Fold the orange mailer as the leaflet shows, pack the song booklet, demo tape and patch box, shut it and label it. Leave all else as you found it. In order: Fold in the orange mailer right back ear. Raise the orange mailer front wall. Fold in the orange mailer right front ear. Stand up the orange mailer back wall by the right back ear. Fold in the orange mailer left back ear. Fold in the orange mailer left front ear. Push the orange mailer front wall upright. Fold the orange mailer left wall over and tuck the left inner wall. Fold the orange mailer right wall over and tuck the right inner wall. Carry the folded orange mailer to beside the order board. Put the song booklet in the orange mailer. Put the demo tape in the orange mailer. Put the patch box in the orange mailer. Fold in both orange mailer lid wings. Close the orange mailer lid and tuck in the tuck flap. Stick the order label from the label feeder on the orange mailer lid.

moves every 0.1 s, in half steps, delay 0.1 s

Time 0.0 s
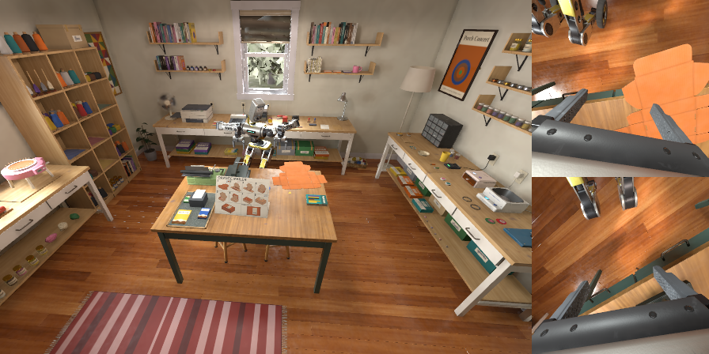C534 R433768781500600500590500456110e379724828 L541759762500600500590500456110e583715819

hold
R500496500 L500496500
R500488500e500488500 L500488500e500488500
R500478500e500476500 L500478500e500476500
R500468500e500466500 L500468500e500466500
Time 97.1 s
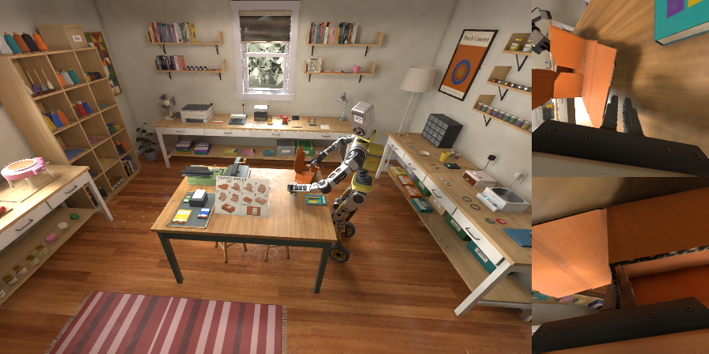C534 R609801726442580513461488409002e697737760 L573801644534562570473578444006e608737568

R505520496518502492500 L522446545517500493522
R506520498513500494500 L527456554513498494500
L531466563508496499531e497496499
L533478566502494504500
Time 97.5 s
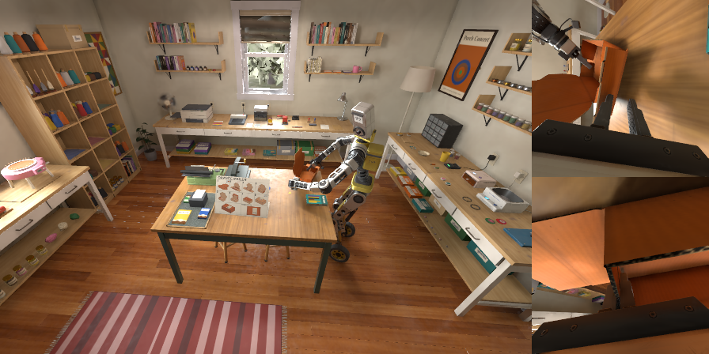C534 R609801726447582523460500408002e692738757 L577790653537554576476584452028e608737567

L533486566497492508500
L533496566494488511500
L531506563490484517500
L522512547489484520500
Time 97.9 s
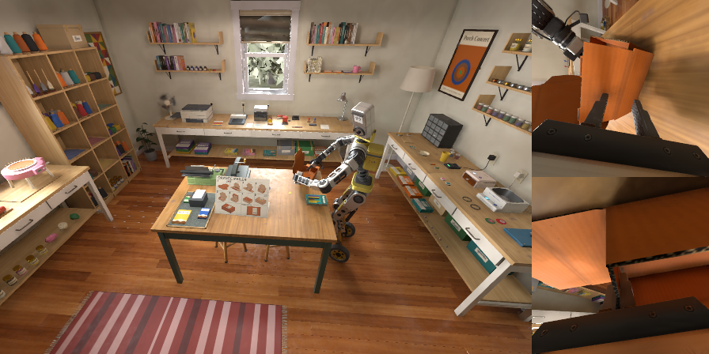C534 R609801726447581523461500408002e692738757 L584786667529556577475583449043e607736567

L513514529491484519500
L505510517489486520503
L502508510487488521503
L499508507485488522503
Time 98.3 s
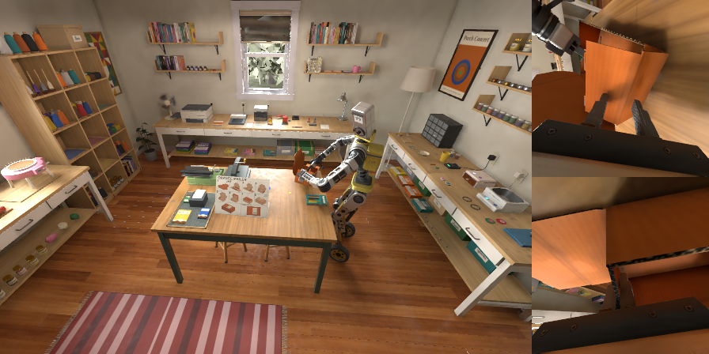C534 R609801726447581523460500408002e692738757 L587788674511565575470574440042e606733568

L496508506485488520500
L493508505485488522500e492496512
L493510505486490523500e497506514
L493512505484490524500
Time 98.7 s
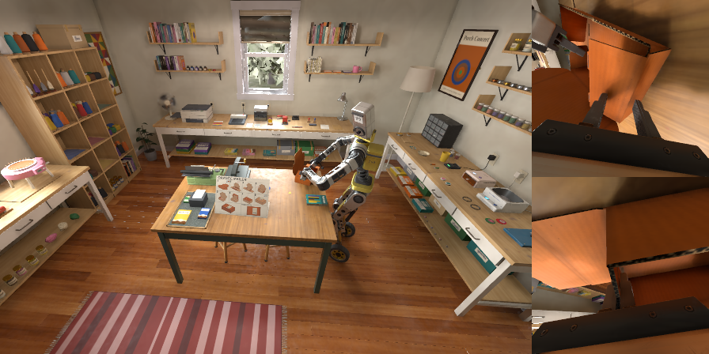C534 R609801726447581523461500408002e692738757 L587789676493572569465563430046e604731569

L493514505483488522500
L493516505483490522500
L492518506483492521503
L493524505480494519500
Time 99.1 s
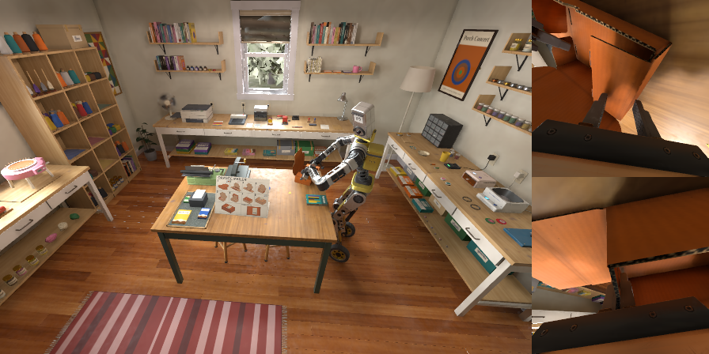C534 R609801726447581523461500408002e692738757 L587790677476576560460549422046e604735573

L493528505476496519500
L494528502472496516500
L496528500473498514497
L495530498474498516496
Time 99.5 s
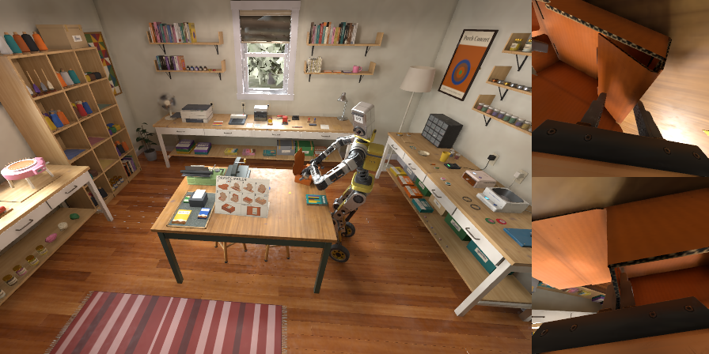C534 R609801726447581523461500408002e692738757 L586793678463580547457530415049e604739581

L494530496475498517496e496508541
L493532494474498516500
L493528494478500514500
L494518496485500511500
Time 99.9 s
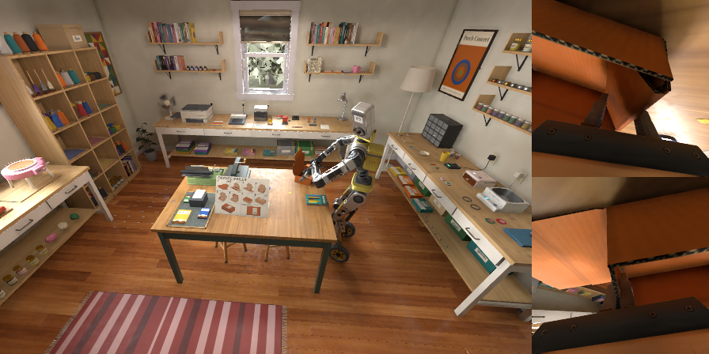C534 R609801726447581523460500408002e692738757 L586798678453582532456510411043e603741590

hold
L497504497
hold
hold
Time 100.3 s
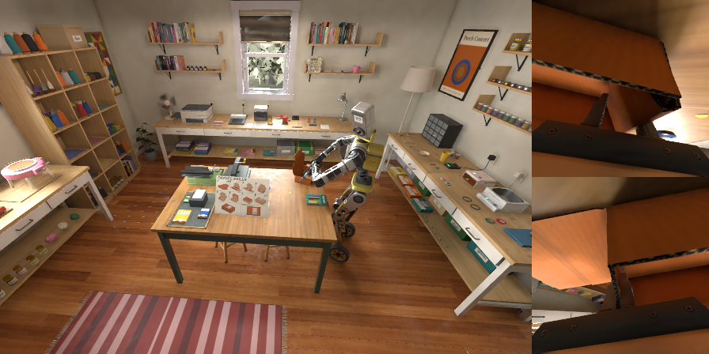C534 R609801726447581523460500408002e692738757 L585801678449582528455502411043e603742592

hold
L495504493498500501500
L492506491494502502479
L490504487491502504500
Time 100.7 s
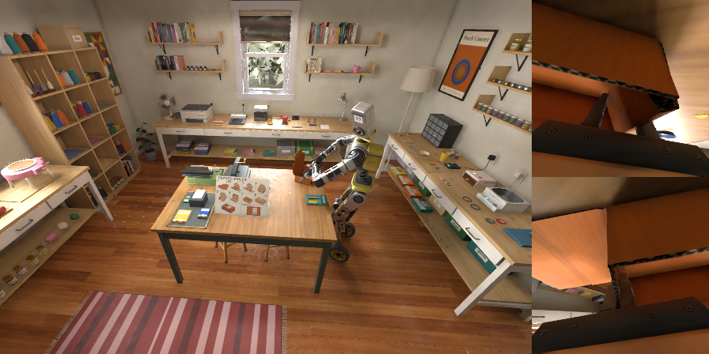C534 R609801726447581523461500408002e692738757 L585801677449582527455502411043e603742592

L490502487489500505500
L492500491493498503490
L493500494496498502478
hold
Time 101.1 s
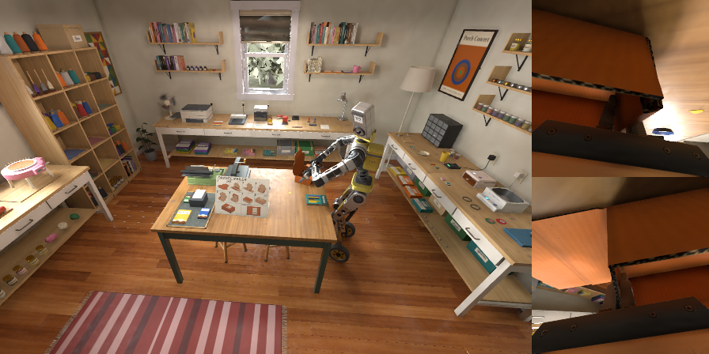C534 R609801726446581523461500408002e692738757 L584801675448582524454496411016e603741592

hold
hold
hold
L496500500494498502504
hold
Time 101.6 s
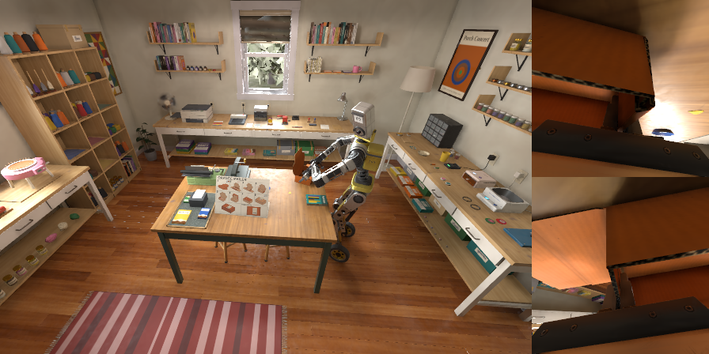C534 R609801726446581523460500408002e692738757 L584801675448582525454498411009e603741591

L496500500
hold
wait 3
L497518499494498502508
L498534501
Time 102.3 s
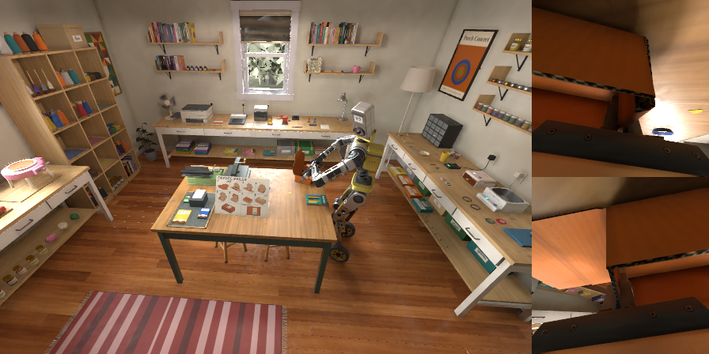C534 R609801726447581523461500408002e692738757 L583802675448582524454497411011e603742592

L499534503496500502508
L500532500
R506520498
hold
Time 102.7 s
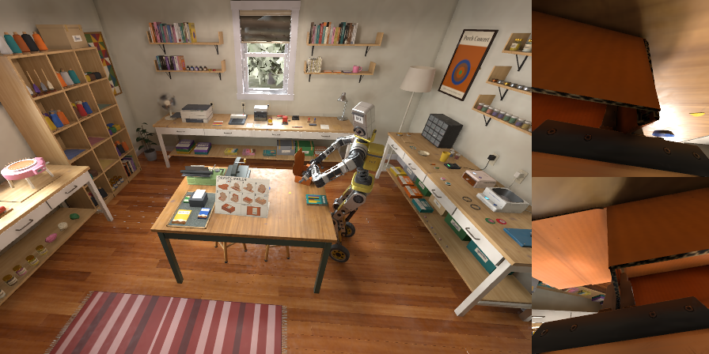C534 R609801726446581523461500408002e692738757 L583803675448582524454496411011e604742592

hold
hold
hold
L501526502497498503510
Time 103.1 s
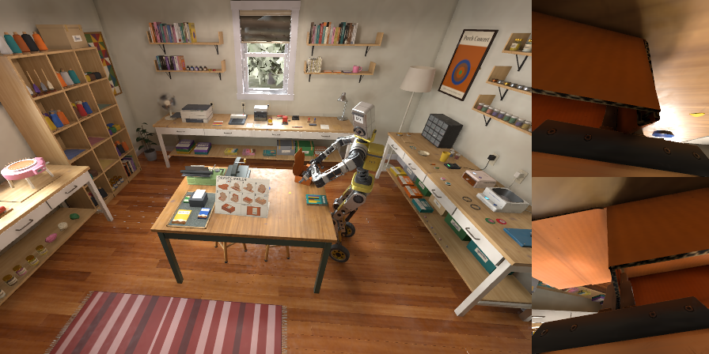C534 R609801726446581523461500408002e692738757 L583803675448582523454496411011e604742592

L501526502497498503509
hold
hold
hold
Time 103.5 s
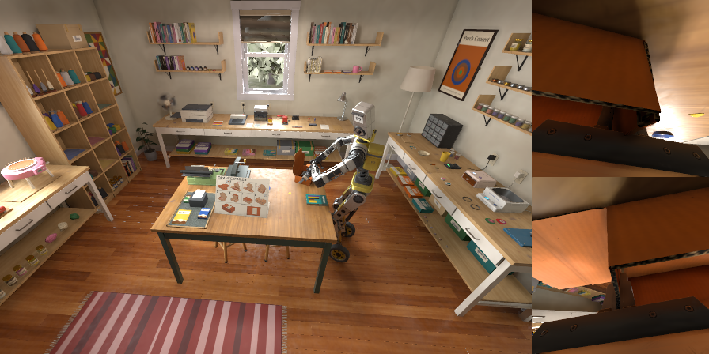C534 R609801726446581523460500408002e692738757 L583804675449583522454496411020e604742593

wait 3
L499518503501498506481
L499512503
L498506501
L498502501
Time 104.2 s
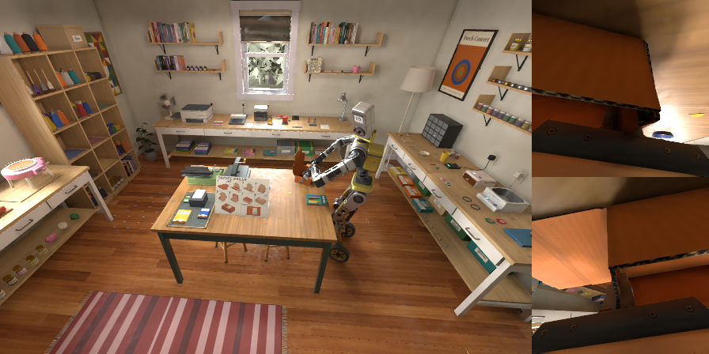C534 R609801726446581523460500408002e692738757 L583804675449583523454497411010e604742592

L498500501
L498500501497500508500
hold
hold
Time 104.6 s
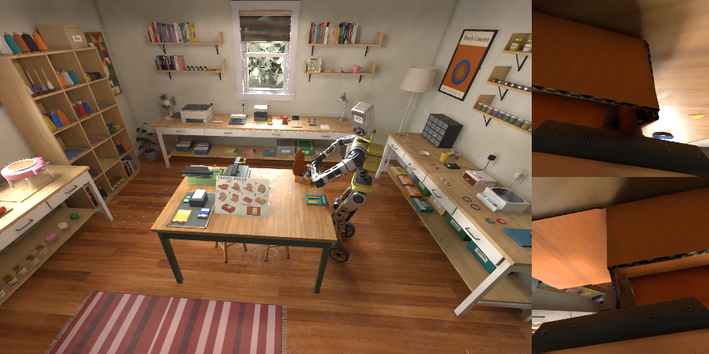C534 R609801726446581523460500408002e692738757 L584803675450583524454498411009e604742592

L496512502497500508506
L496522502e503506512
L498528501
L497534499
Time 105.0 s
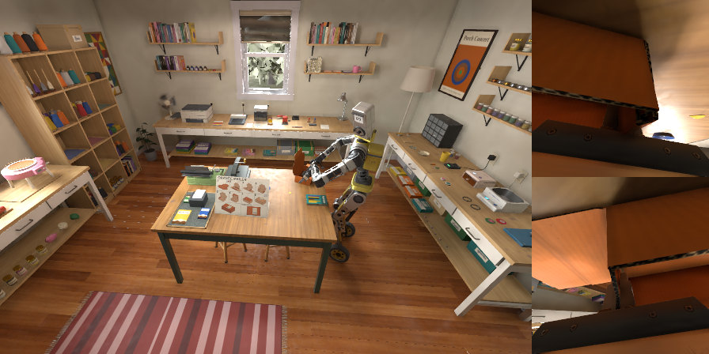C534 R609801726447581524460501408002e692738757 L584804675450583524454498411009e603742592

L497536499
hold
hold
hold
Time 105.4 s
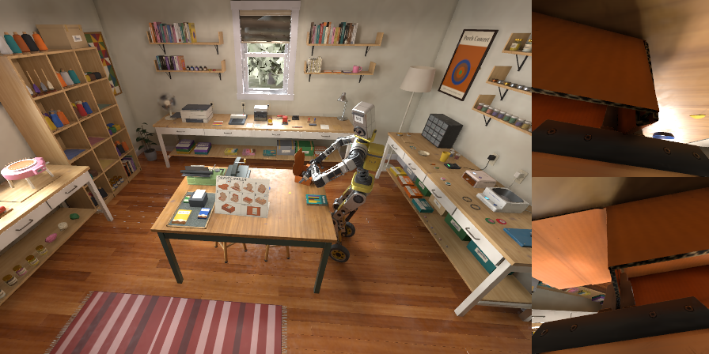C534 R609801726446581523460501408002e692738757 L583804675450583524454498411010e603742592

hold
L498536501496498506508
hold
L498534501
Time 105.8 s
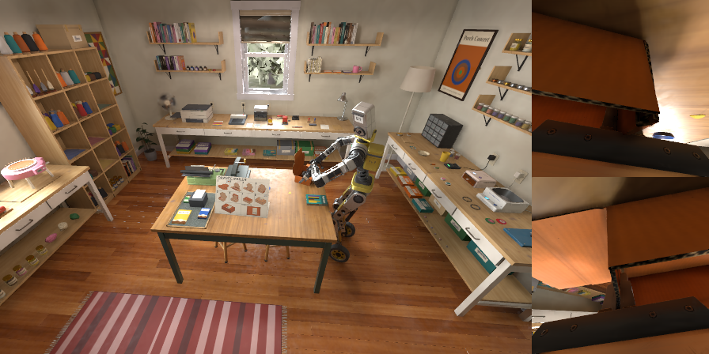C534 R609801726446581523461500408002e692738757 L583804675449583524454497411010e603742592

hold
hold
L498534501498498505510
L498534501498498505507
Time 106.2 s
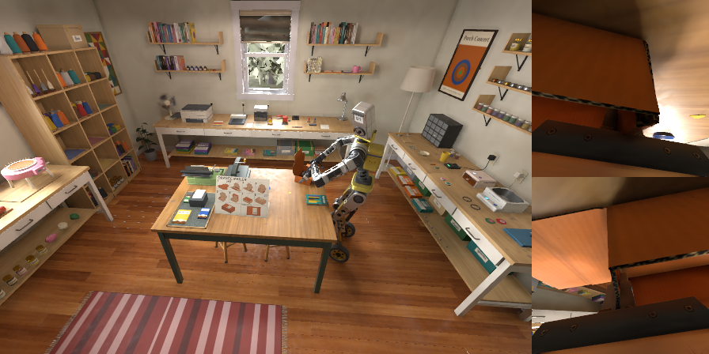C534 R609801726446581523461500408002e692738757 L583804675449583523454497411020e603742592

hold
L498532501499498507500
hold
hold
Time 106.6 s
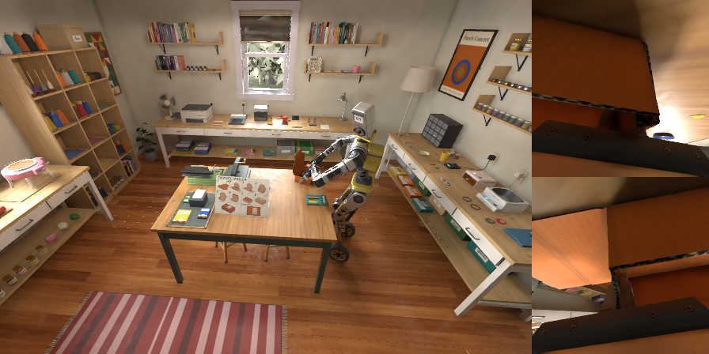C534 R609801726446581523461500408002e692738757 L584804675450583523454496411017e603742592

hold
hold
L496536502
L496542502
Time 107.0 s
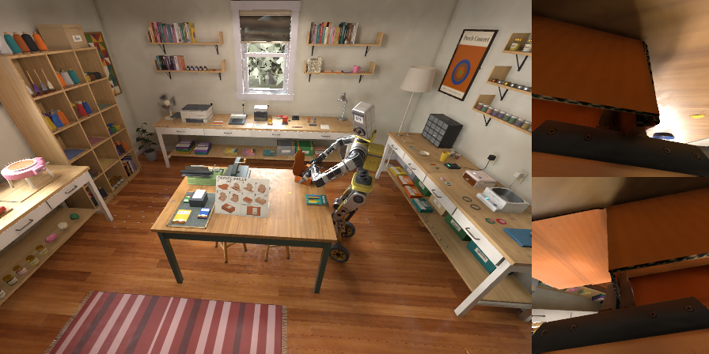C534 R609801726446581524460501408002e692739757 L584804675450583523454496411017e603742593

hold
hold
hold
hold
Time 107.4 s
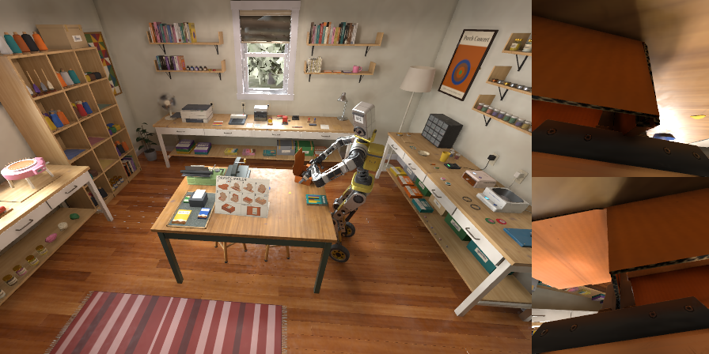C534 R609801726446581524461501408002e692739757 L584804675450584523453496412017e603742593

hold
R503514501494500485500 L496518502501498508494
R501508502489500474511 L496500502
R499504503491500478500 L496498502502498510496
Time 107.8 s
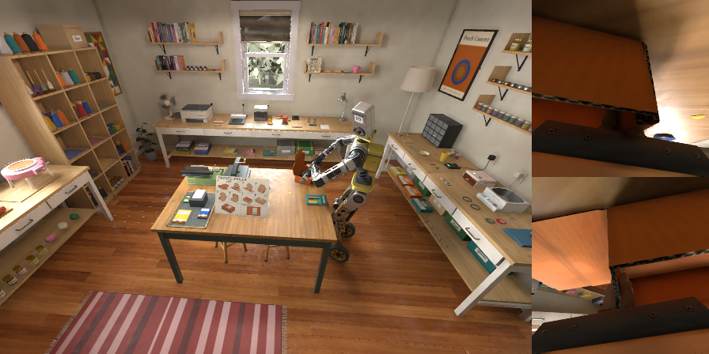C534 R609802726450584521460500408003e692738757 L584804675451584522453496412012e603742593

L496498502
R502500499 L497502499501498506497
R504496498
R515472494 L497512499498500505497
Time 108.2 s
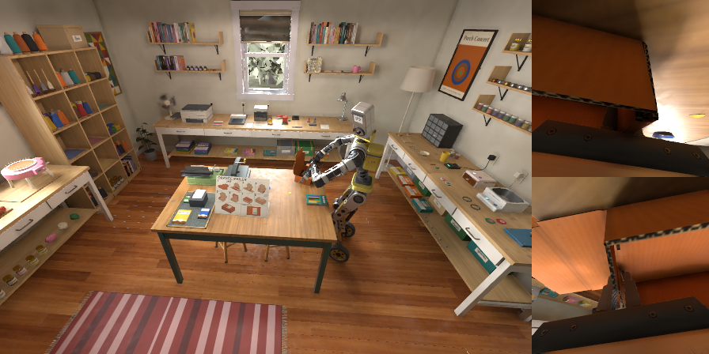C534 R609802726456588519461500408013e689737757 L584803675449583523454497411010e603742592

R526446489e510476518 L497520499
R530432485e509470520
R530436489497500499495
R528456514486498497500
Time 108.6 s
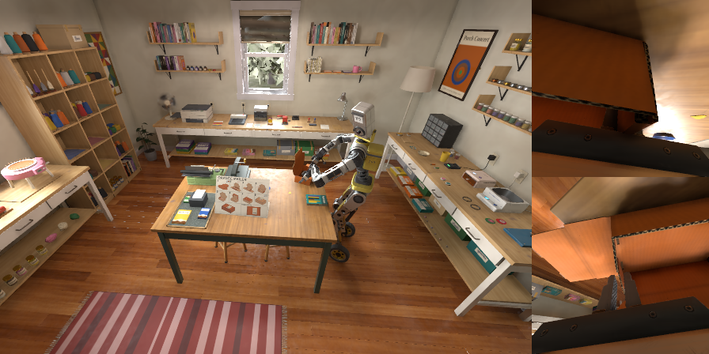C534 R615790723456588519461500408013e691732760 L583804675450583524454498411010e604742592

R524476542473496498500
R522484556467494499497
R523488558466494497500
R521492559466494497500
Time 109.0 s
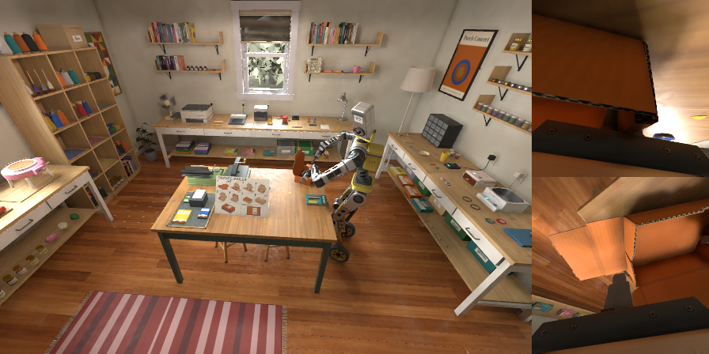C534 R620784732457590500464483408000e704725767 L583804675450584523454498411009e604742592

R521498559466494497500
R523506558466496497500
R524514557467496499500
R524520555467494499500
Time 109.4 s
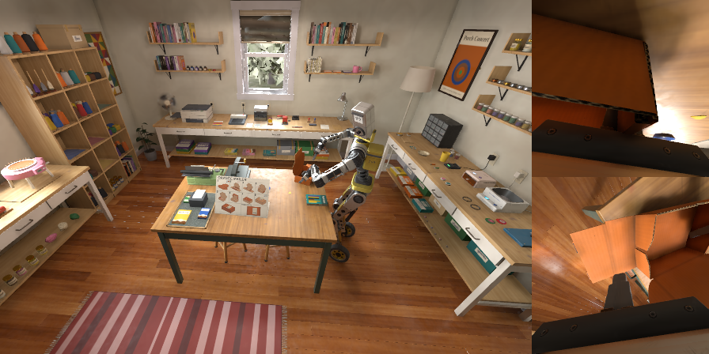C534 R625784744459588476466461414000e716720770 L583804675450584523454498411009e604742592

R525526552466494497500
R521528550466494497500
R521532548467494499500
R516540541467494499500
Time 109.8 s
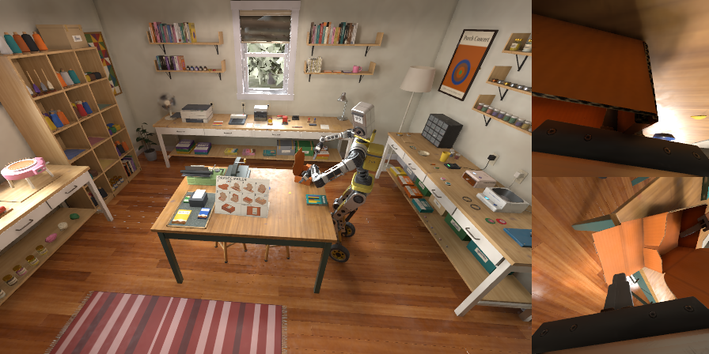C534 R630789756462580453469441425000e719722769 L583804675450584523454498411009e604742592

R509550531467494499500
R499556513473496498500
R493556499480496498500
R491538495487498499500
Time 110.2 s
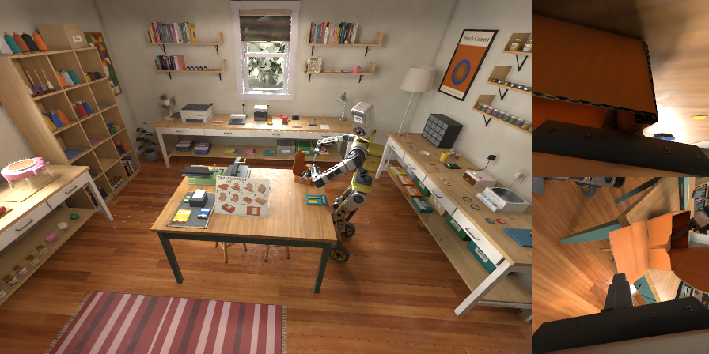C534 R632799761464567435471426439000e710731766 L583804675450584523454498411009e604742592

R495520498
R498510501499500498500
hold
hold
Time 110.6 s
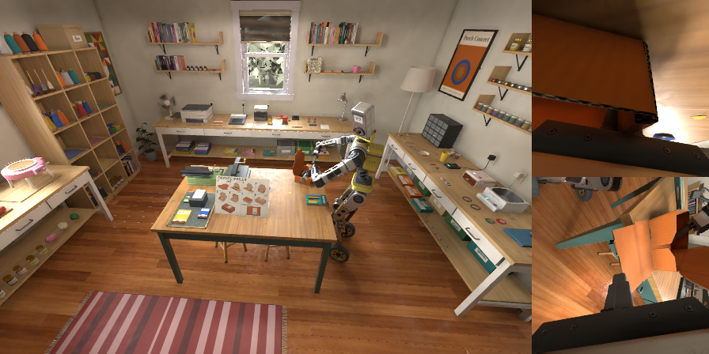C534 R631803760465564432471423443000e704736762 L583804675450584523454498411009e604742592

hold
hold
hold
R501500502
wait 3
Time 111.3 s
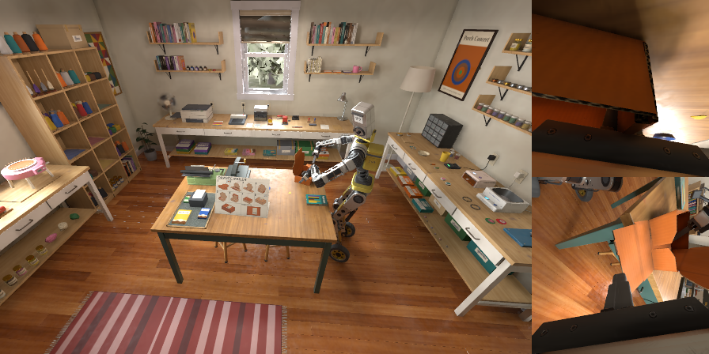C534 R631803760465565432471424442000e704735763 L583804675450584523454498411009e604742592

R500502500 L498516496504498505500
L498516496513498501500
L498516494519500498500e505502472
R496502495 L498516494519500498500
